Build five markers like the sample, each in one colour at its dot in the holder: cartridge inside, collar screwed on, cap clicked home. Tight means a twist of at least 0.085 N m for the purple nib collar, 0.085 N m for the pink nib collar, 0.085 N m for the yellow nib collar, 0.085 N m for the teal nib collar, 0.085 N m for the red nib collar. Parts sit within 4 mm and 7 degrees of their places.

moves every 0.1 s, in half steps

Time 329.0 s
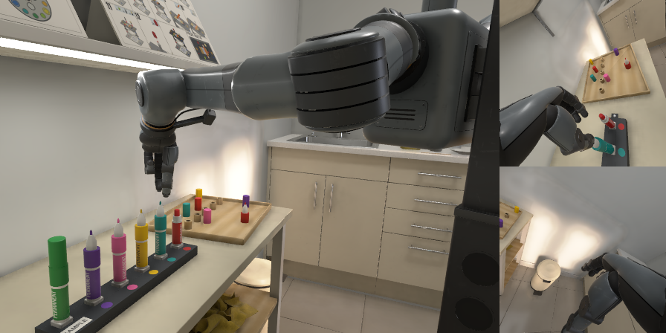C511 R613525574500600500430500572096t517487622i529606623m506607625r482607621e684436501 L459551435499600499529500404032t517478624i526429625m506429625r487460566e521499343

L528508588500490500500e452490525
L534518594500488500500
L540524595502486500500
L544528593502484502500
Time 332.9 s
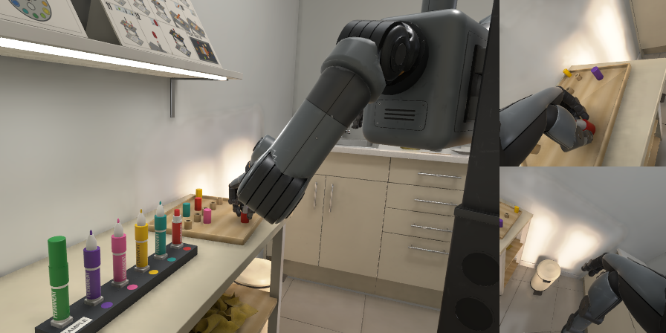C511 R613525575500600500430500572096t517487622i529606623m506607625r482607621e685437501 L501585499499600500561501421018t517472623i525437624m506437625r487460566e511540389

L496480498t501487496i499507498m500507497
L493458492500496500500t501485496i499507498m500507497r500500497
L482444473500488500500i499508497r500500497e485482481
L469440452498482500500r500500497e488478467
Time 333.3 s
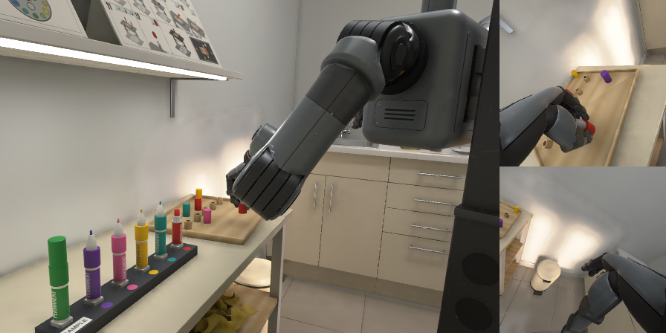C511 R613525575500600500430500572096t517487622i529606623m506607625r482607621e685437501 L499578496499600501564501424016t517471623i525438624m506438624r487460562e509538387

L456442437498472500500i499507498r500500497e499480458
L453452427500462498500e509486456
L449458423500454500500t502486496r500499497e513490459
L445462420498448500500e516492465
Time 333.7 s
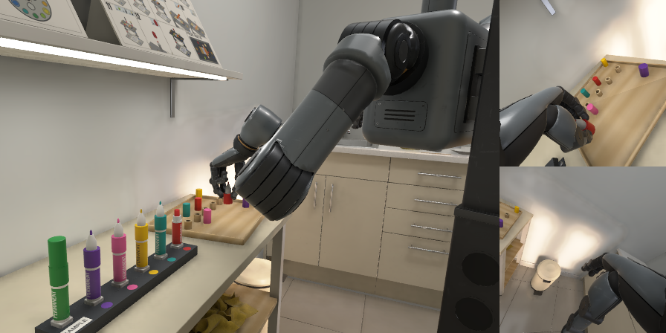C511 R613525575500600500430500572096t517487622i529606623m506607625r482607621e685437501 L488565479499600500585501448016t517471623i525438624m506438624r487459558e510534377

L445464420498444500500e518496473
L445466420498442500500t502487496i500506498m500506498r500499499e517500479
L445466418498442502500
L445466418498446502500
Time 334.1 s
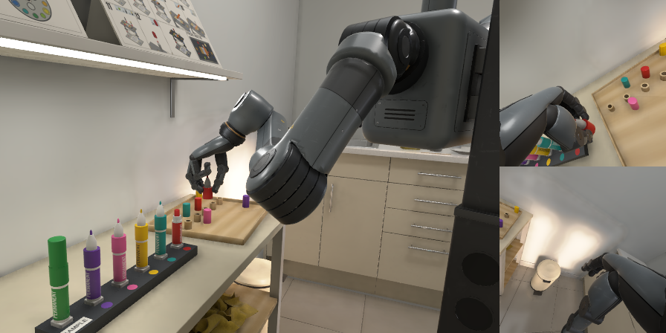C511 R613525575500600500430500572096t517487622i529606623m506607625r482607621e685436501 L476557462499600500599501487016t517470623i525437624m506438625r487458557e514534372

L443470416498448500500t501488497r500499499
L445480420498454500500i499507498
L452496431498464500500e513496481
L462510443498474500500
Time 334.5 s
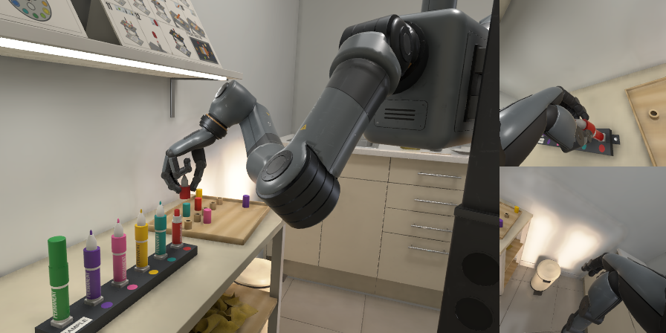C511 R613525575500600500430500572096t517487622i529606623m506607625r482607621e685436501 L466554447500600500599500515016t517471623i525437624m506438625r486457556e518534368

L476518464498486502500
L491520485500494502500
L496516494
hold
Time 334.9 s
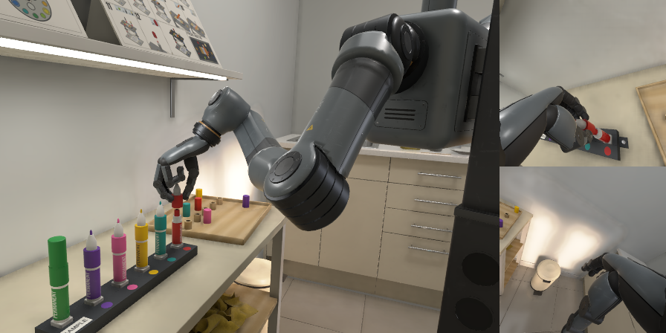C511 R613525575500600500430500572096t517487622i529606623m506607625r482607621e685436501 L462558442499600500597501522016t517471623i525437624m506438625r486457556e520534366

hold
hold
Le506512506
Le523532521
Le536544534
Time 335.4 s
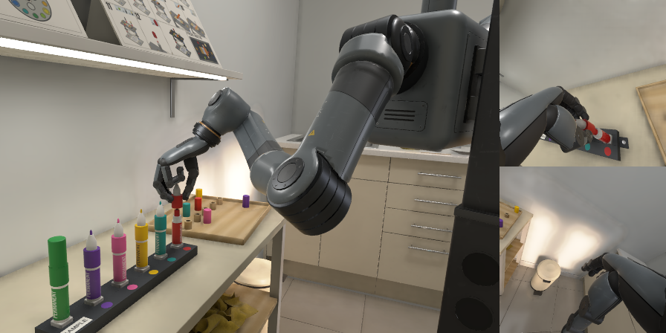C511 R613525575500600500430500572096t517487622i529606623m506607625r482607621e685437501 L462558442499600500598501522016t517471623i525437624m506438625r486457556e523537368

Le539544541
L500500502e541540543
Le541538547
Le536530538
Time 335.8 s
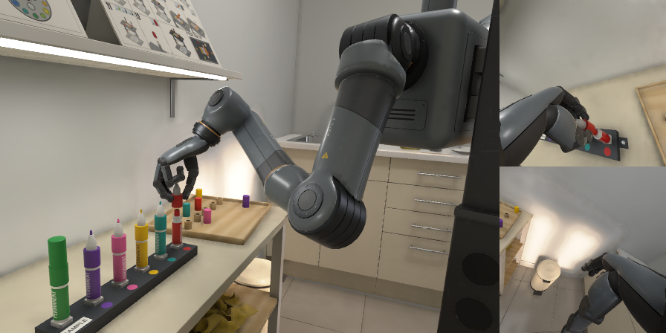C511 R613525575500600500430500572096t517487622i529606623m506607625r482607621e685436501 L462558442499600500598501522016t517471623i525437624m506438625r486457556e531546377

hold
hold
hold
L502506498498500502500
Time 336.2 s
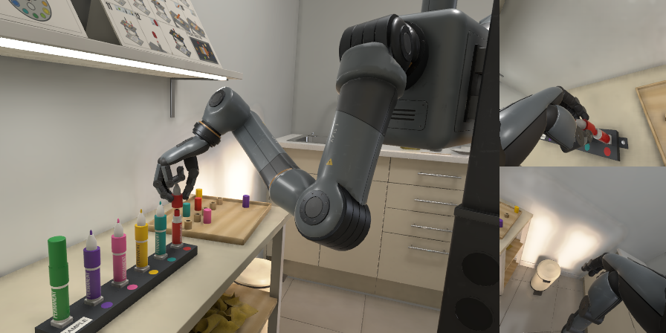C511 R613525575500600500430500572096t517487622i529606623m506607625r482607621e684436501 L462558442499600500598501522016t517471623i525437624m506438625r486457556e534548380

L502512500498500504500
L502518500500500504500
L502522500
L500522500
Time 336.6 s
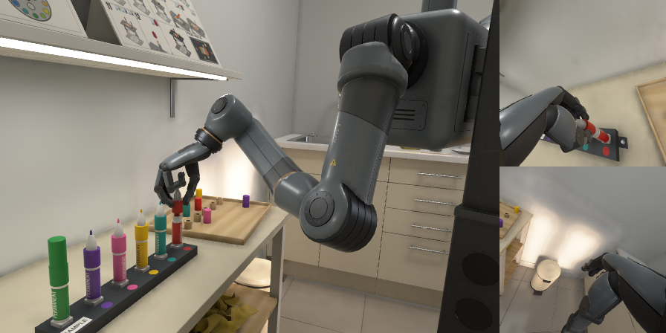C511 R613525575500600500430500572096t517487622i529606623m506607625r482607621e684436501 L463561442497600499597503522016t517471623i525437624m506438625r486457556e536547378

L500520500500504500500
L500512500500524500500
L500506500500546500500
L500506498500562500500
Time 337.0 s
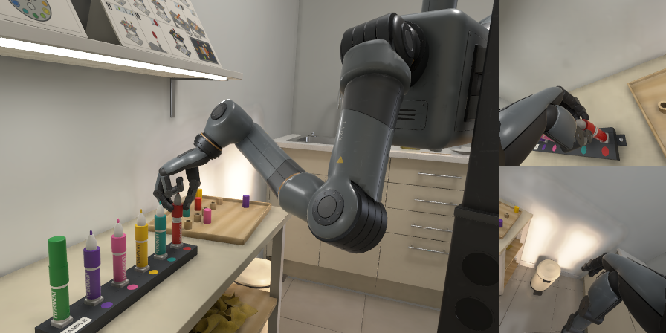C511 R613525575500600500430500572096t517487622i529606623m506607625r482607621e685436501 L463563442496600499599504510016t517471623i525438624m506438624r486457556e538545372

L500502498500570500500
L502500498500566500500
L502500500502554500500
L500500500502532500500
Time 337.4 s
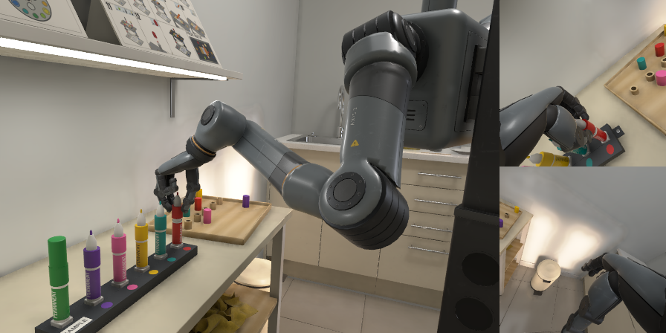C511 R613525575500600500430500572096t517487622i529606623m506607625r482607621e685436501 L463564442496600500593504463016t517471623i525437624m506438624r486457556e538537360

hold
hold
hold
L500500500500536498500
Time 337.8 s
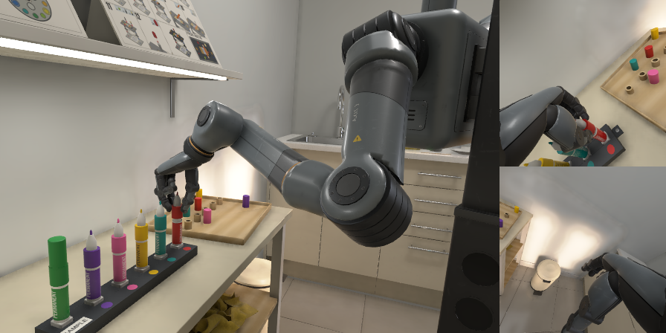C511 R613525575500600500430500572096t517487622i529606623m506607625r482607621e684436501 L463564442496600501589504454016t517471623i525437624m506438624r486457556e538536359

L502500500500572498500
L500502496500592500500
L500502496500602500500
L498502498500606498500e425424481
